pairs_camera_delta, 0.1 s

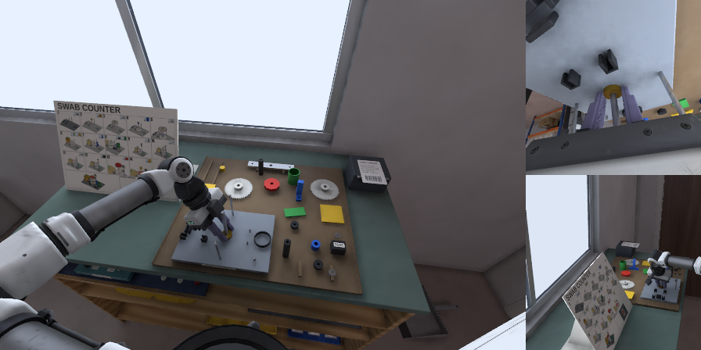R -104 161 639, 46 76 46, 39 -63 67, 27. Base. Head -20 43. Camera 593, 0 -73 -69

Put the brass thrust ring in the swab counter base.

grip=+13 | base forward=+0 left=+0 turn_left=+0.0 | head pan=-0.1 tilt=+0.0
